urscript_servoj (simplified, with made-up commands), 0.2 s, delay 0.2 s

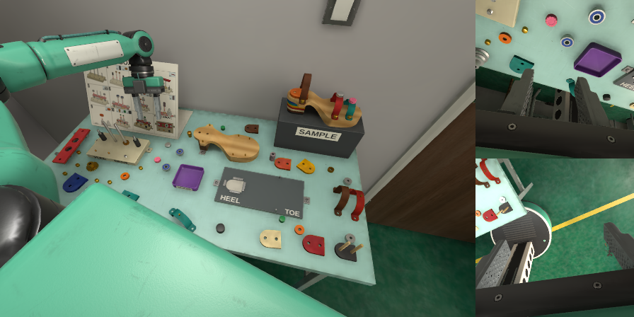R joints 148 61 -121 97 -62 108 -146, 495 -412 522, 0 0 -100, 0 -100 0, 110. L joints 96 74 -108 83 110 -100 37, 479 546 184, -42 -22 -88, 47 -88 -1, 48. Torso joints 678. Base. Head 27 52. Camera 121 35 662, 55 28 -79, 46 -89 0
right: servoj([2.5751, 1.0658, -2.1044, 1.7009, -1.0766, 1.8819, -2.5559])
right: rq_move(0)
left: servoj([1.6776, 1.2836, -1.8891, 1.4541, 1.9140, -1.7541, 0.6508])
left: rq_move(143)
set_torso([0.678])
set_base([0.000, 0.000, 0.0000])
set_head([0.4730, 0.9070])

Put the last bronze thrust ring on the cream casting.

left: servoj([1.6217, 1.2069, -1.8405, 1.5544, 2.0286, -1.5686, 1.0748])
set_base([0.000, 0.000, 0.0003])
set_head([0.4717, 0.9071])
